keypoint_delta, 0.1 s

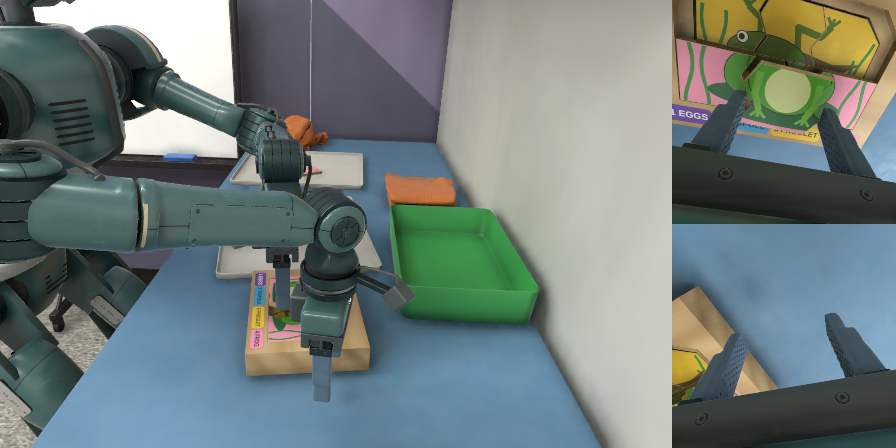R 1 430 496, 0 100 0, -16 0 -99, 72. L -73 421 669, 0 100 -5, 11 -5 -99, 67. Base. Camera 498, 1 42 91, 100 -3 0

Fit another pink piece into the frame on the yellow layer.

R500500500500500500500500500 L500501500499500509501500490 B500500500
